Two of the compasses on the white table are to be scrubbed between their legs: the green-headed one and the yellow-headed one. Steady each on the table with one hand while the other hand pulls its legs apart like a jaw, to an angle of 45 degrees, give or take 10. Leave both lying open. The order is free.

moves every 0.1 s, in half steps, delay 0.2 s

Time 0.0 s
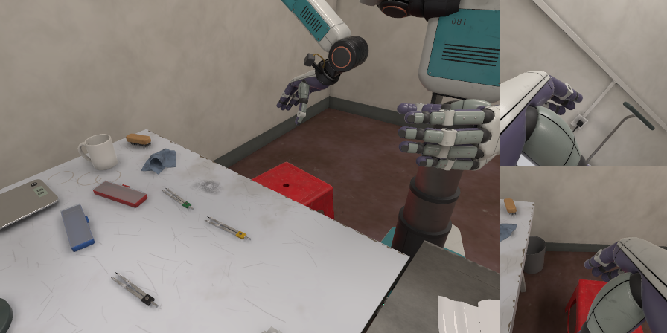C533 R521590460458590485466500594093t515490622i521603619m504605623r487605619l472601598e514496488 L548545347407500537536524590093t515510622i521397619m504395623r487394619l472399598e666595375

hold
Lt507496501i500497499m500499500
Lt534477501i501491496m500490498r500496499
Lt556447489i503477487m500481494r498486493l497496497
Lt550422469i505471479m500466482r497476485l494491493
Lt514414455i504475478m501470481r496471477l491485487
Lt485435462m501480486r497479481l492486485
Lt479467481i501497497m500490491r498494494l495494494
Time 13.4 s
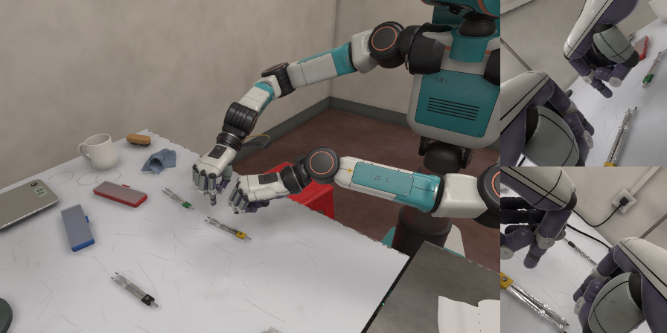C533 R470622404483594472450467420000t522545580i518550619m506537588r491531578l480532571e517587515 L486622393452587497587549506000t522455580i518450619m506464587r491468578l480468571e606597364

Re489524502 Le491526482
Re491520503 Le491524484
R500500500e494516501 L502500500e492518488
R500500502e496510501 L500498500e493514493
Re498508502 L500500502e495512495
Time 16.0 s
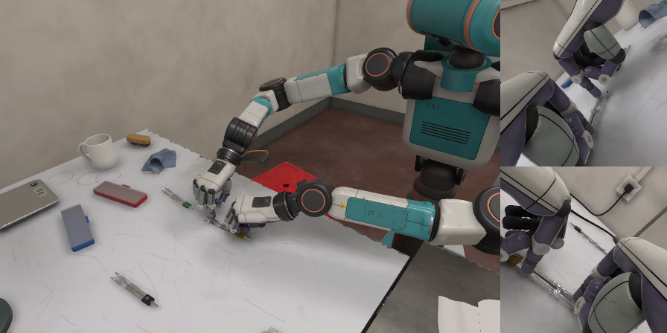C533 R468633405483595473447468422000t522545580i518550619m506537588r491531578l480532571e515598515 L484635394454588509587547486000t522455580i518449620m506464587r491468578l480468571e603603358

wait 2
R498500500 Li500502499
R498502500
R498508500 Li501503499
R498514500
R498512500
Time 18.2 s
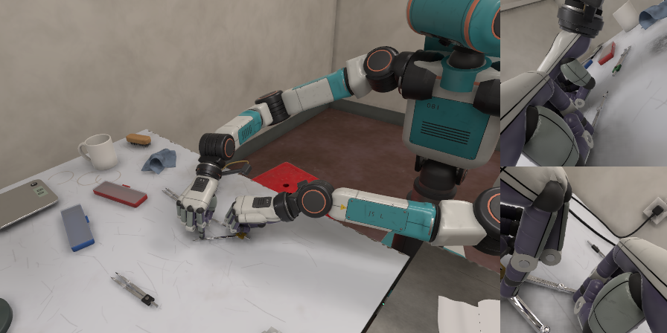C533 R463636390490595469469467411000t521545580i518549619m506537588r491531578l480532571e511603499 L483635394454588509587547486000t522455580i518450619m506464587r491468578l480468571e603603358

R499502496500498500500 Li501506497
Li500503499
Li501506497
Li501507497
R499502504i499501500 L500520500i501508497
R499500504 Li502510496
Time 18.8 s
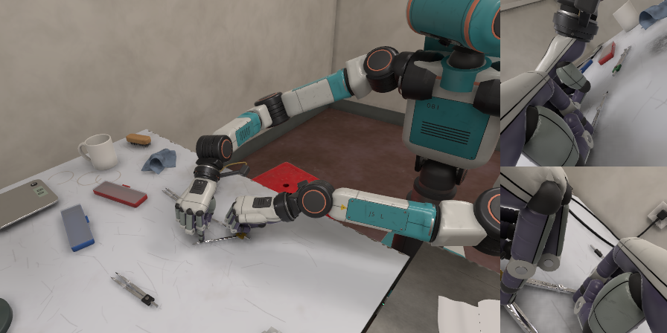C533 R463636389491594469471467410000t521545580i518549619m506537588r491531578l480532571e511604497 L483635394454588509587547486000t522455580i518449619m506464587r491468578l480468571e603603357

R498492502 L500506500i502510496
R497480504i499502501 L500490498i501507497
R496468509500502500500i500498500 L504476501i501508497
R496462513500504500500i500499500 L505466505
R485462528500510500500 L510464512500502500500i499496502
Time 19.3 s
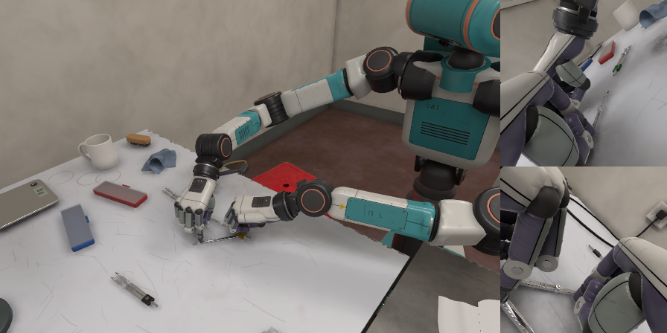C533 R462633390491595469470468410000t521545580i517551620m506537588r491531578l480532571e511602498 L483634394455589509588546486000t522455580i519456616m506464587r491468578l480468571e603601357

R473464550500516500500 L518462522500504500500i499494503
R463468571500520500500 L527458531500506502500i499494502e507486483
R457474582500522500500 L535458541500506502500e509490483
R452480585500524500500 L540466548502506500500e510498488
R452484589500526500500 L542470550502508502500
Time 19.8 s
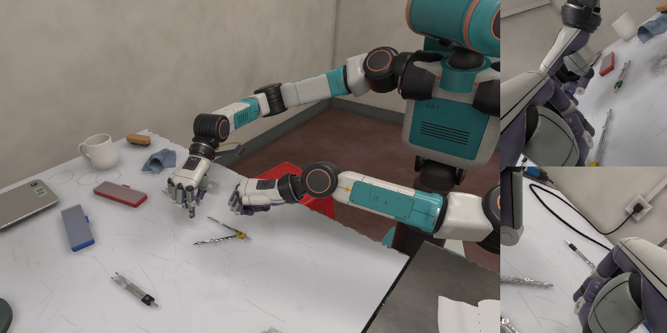C533 R455624403486595470458467415000t521545580i518550619m506537588r491531578l480532571e512595509 L488623400455589510587547483000t522455580i518451619m506464587r491468578l480468571e605598353

R454490589500528500500 L544478551500508502500
R454494589502526500500 L545480553500508502500
R455502581502524500500 L540488548502508500500
R458506574500522500500 L535494543502508500500
R469510558500518500500 L527502533500506502500
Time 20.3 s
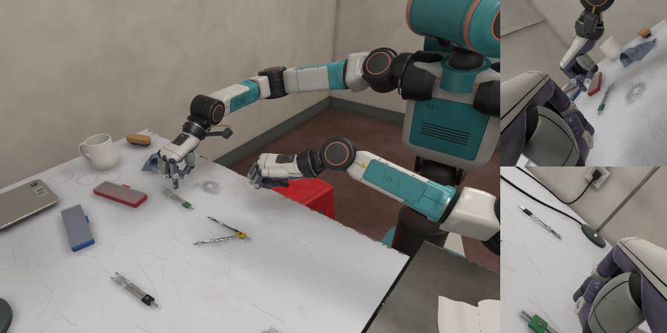C533 R441621426480595475439468427000t521545580i518550619m506537588r491531578l480532571e515586522 L500617413454588514585548478000t522455580i518451619m506464587r491468578l480468571e607601352

R479512537502512500500 L518508522500504500500
R489510518502506500500 L510508512
R497504508
R502500500 L502500500
hold
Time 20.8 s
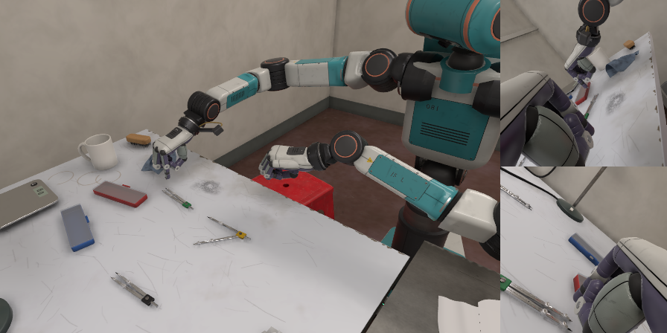C533 R435623438477595478431468435000t521545580i518550619m506537588r491531578l480532571e517583525 L505618420454588516584548475000t522455580i518451619m506464587r491468578l480468571e608603353

hold
hold
hold
R504498499
hold
R502500498
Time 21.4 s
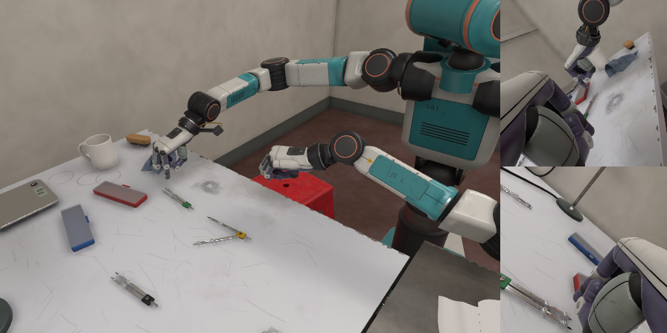C533 R435623437477595478431468435000t521545580i518550619m506537588r491531578l480532571e517583525 L505618420454588516584548475000t522455580i518451619m506464587r491468578l480468571e608603352

hold
hold
hold
Rt499500506i499509502
Rt497488528i498527504l501500500
Rt495463541i498540502
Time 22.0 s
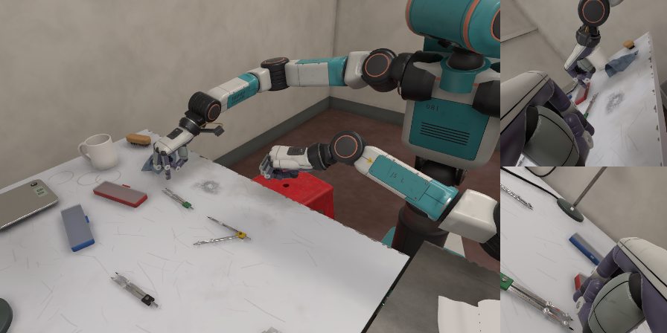C533 R435624437477595478431468435000t521545581i517552620m506537588r491531578l480532571e517583525 L505618420454588516584548475000t522455580i518451619m506464587r491468578l480468571e608603352

Rt495452533i499538498l501501500
Rt496456514i500528495l501501500
Rt498475502
hold
hold
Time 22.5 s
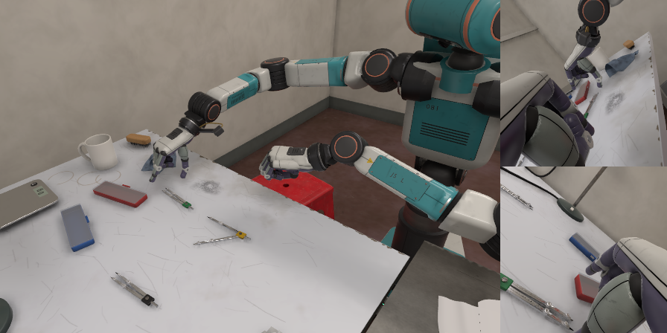C533 R435624437477595478431468435062t515492622i516602619m506536587r491531578l481532571e517583525 L505618420454588516584548475000t522455580i518451619m506464587r491468578l480468571e608603352

R503500496503498496500t500503500i500498501l501500500
R504506487507498493500t500507500i500494502e493510484 L500500498
R507506483510496492500t500510500i499492502e488510477
R507506485510496492500t500510500i500490503e490514478
R506506487508498491500t500509496i500490498
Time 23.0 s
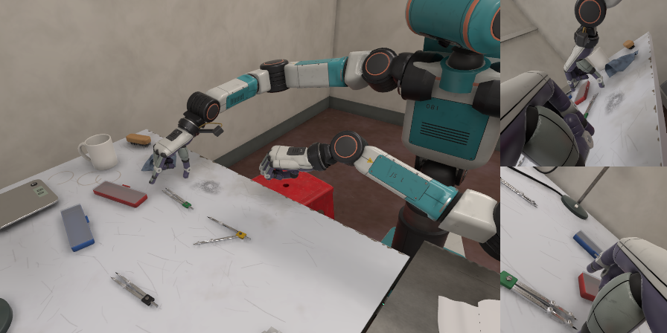C533 R436624435482597482431474433055t515497622i515598620m506536587r491531578l481532571e515584523 L505618420454588516584548475000t522455580i518451619m506464587r491468578l480468571e608603353

R506506487508498491500t500511489i500491493
R506506489510496492500t500509488i500491488
R508508489510496492500t501508489i501491486
R506506489509498494500t501508493i501490491
R506506487507498493500t501510494i501490495
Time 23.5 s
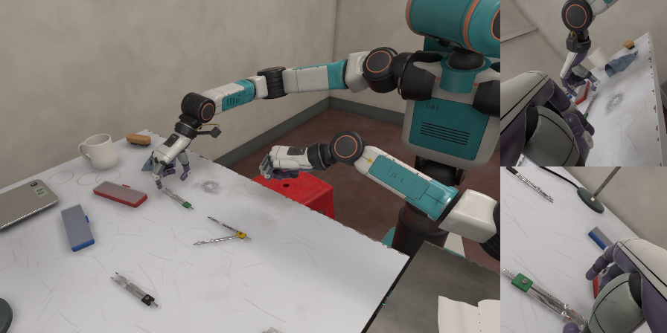C533 R439627432491599490431487429029t516514609i516580608m506536587r491531578l481532571e513588516 L505618420454588516584548475000t522455580i518451619m506464587r491468578l480468571e608603353

R506506487508498491500t501505497i501497498
R506506487510496492500t501504498i501498499
R506506487510496492500t500501500i500498499
R506506489508498491500t500506499i501492498m500499497r500499498l502500498
R505510493t500502499i500498500m500500499r501500500l501500500
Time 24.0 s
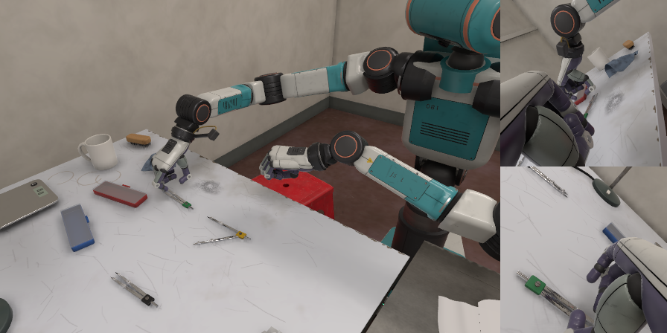C533 R440629429498600498433497426018t517522604i517573605m506536587r491531578l481532571e510591509 L505618420454588516584548475000t522455580i518451619m506464587r491468578l480468571e608603353

R502512498t500504498i500497499m500500499r500500499l501500499
R502516500t500499500i499502501m500501502r500500501l501500501 L500498500
R502518500
R502518500
R500520500 L500500500
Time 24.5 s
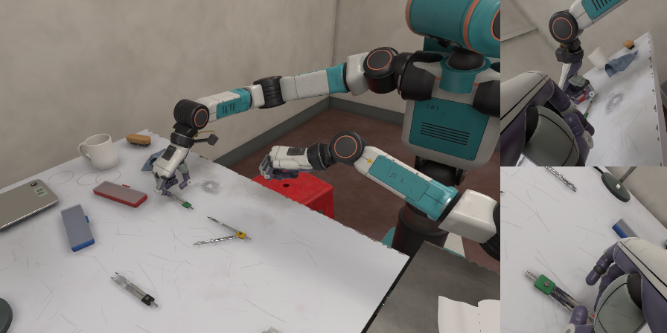C533 R441633428500600499433500426014t517525604i517571605m506536587r491531578l482532571e510592508 L505617420454588516584548475000t522455580i518451619m506464587r491468578l480468571e608603353

R500518502 L500500500
R500512502
R500508500
R500508500
hold
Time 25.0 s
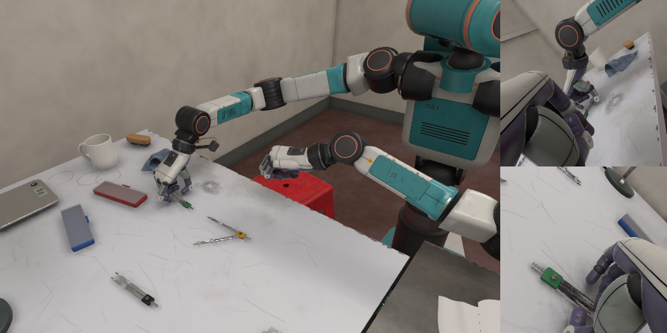C533 R441638428500600499433500426015t517524604i517571605m506536587r491531578l482532571e511594508 L505618420454588516584548475000t522455580i518451619m506464587r491468578l480468571e608603353

R502500498
R502498498
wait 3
R500498502
hold
hold
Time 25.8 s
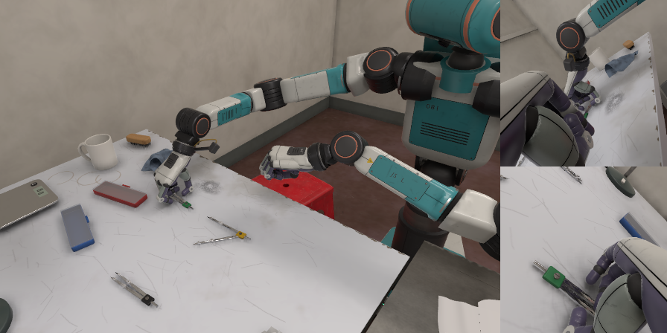C533 R441638428500600499433500426015t517524604i517571605m506536587r491531578l482532571e511594508 L505618420454588516584548475000t522455580i518451619m506464587r491468578l480468571e608603353

hold
hold
R500500500
hold
R500502500
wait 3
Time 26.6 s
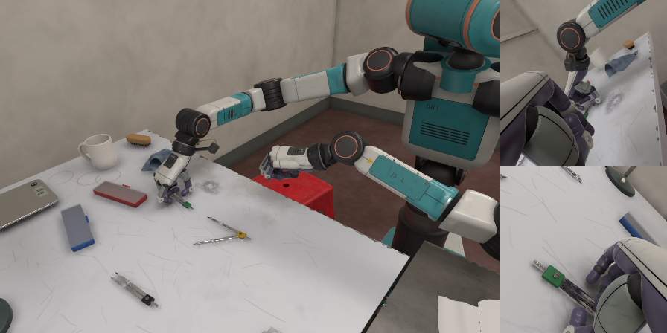C533 R441638428500600499433499426015t517524604i517571605m506536587r491531578l482532571e511594508 L505618420454588516584548475000t522455580i518451619m506464587r491468578l480468571e608603353

Rt500503500i500497500
Rt501505500i501495500
hold
R500500498i500495500
Rt500502500i500495499 L500498498
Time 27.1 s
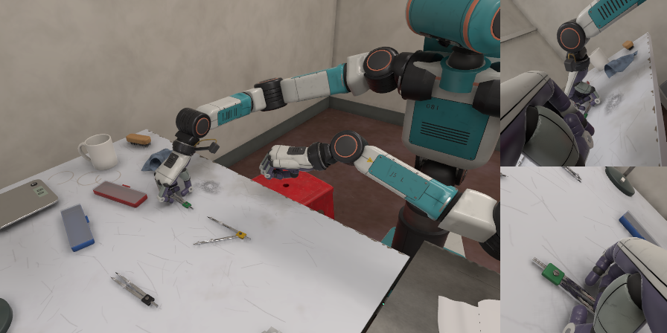C533 R441638428500600499433499426009t518528604i518567605m506536587r491531578l482532571e511594508 L505618420454588516584548475000t522455580i518451619m506464587r491468578l480468571e608603353

Ri501495499
R500498500t500502500i501495499
Rt500503500i501495499
R502498500t500504500i500496499
R502498502t500504500i500496499
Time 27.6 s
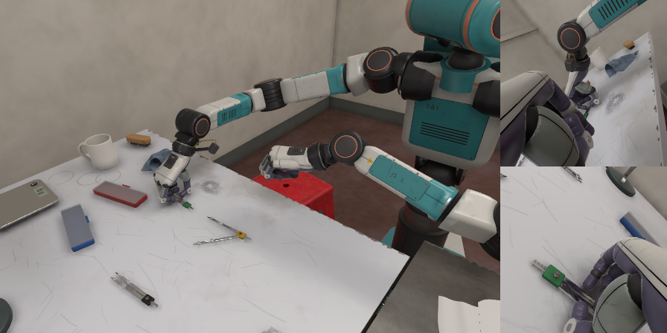C533 R441638428500600499433500426001t518532604i519560604m506536587r491531578l482532571e511594507 L505618420454588516584548475000t522455580i518451619m506464587r491468578l480468571e608603353

Rt500499500i500499500
R500500502t500501498i500498499m500499498r500500498l501500499
R500502500t500503497i500497498m500498496r500499496l501499497
Rt501504498i501496498m500498496r500499496l502499496
Rt500504498m500498496r500499496l502499496 L500500500
Rm500498496r500499496l502500496
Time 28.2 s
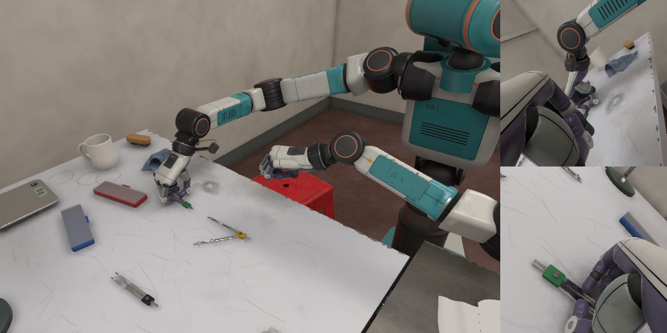C533 R441638428500600499433499426000t518534604i519558603m506535584r492530575l482531568e511594508 L505617420454588516584548475000t522455580i518451619m506464587r491468578l480468571e608603353

Rm500498496r500499496l501499496
Rm500499496r500499496l501500497
Rm501499496r500499496l501500497
R502502500m501499496r500499496
hold
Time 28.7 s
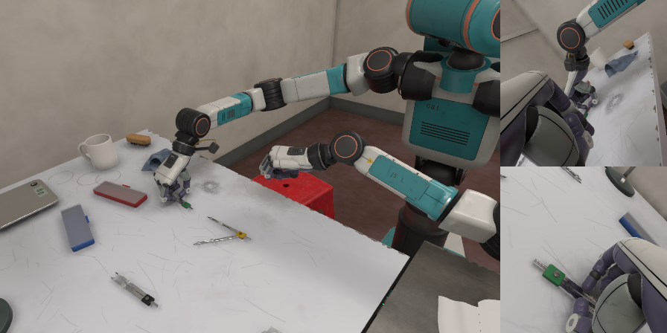C533 R441638428500600499433499426000t518535604i519559604m507533578r492529571l483530562e511594508 L505618420454588516584548475000t522455580i518451619m506464587r491468578l480468571e608603353

Rm500500497r500500497l500501499
R500502502502500500500
hold
Rt500502498m500501499r500500497l501500500
hold
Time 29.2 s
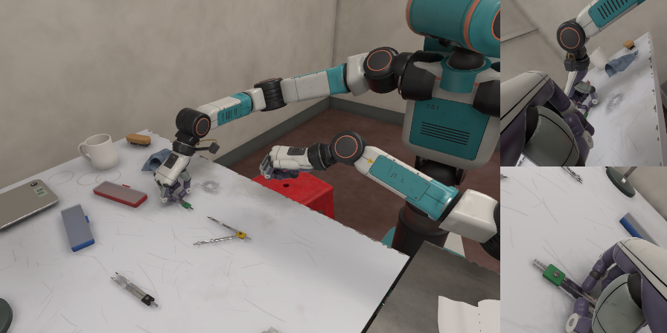C533 R441638428500600500433500426000t518535604i519559604m507532574r492529567l483531559e511594508 L505618420454588516584548475000t522455580i518451619m506464587r491468578l480468571e608603353

hold
R500496502
R502490500
R506484499
R514484499
R525486496
